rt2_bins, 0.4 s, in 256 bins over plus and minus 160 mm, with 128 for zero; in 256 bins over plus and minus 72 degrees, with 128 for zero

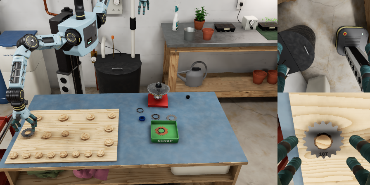R 57 -737 62, 0 0 -100, 94 33 0, 71, tips 18 -43 131, 19 44 131, -19 43 131, -19 -43 131. L 382 420 398, 0 0 -100, 0 -100 0, 112, tips 19 66 131, 19 -66 131, -19 -66 131, -19 66 131. Base. Camera 969 -1554 1031, -25 78 -57, 95 30 0

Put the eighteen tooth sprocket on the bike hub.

0 128 128 127 128 128 128 94 128 128 128 128 128 128 128 128 128 128 128 128 128 128 128 128 128 128 0 128 128 128 128 128 128 128 128 128 128 128 128 128 128 128
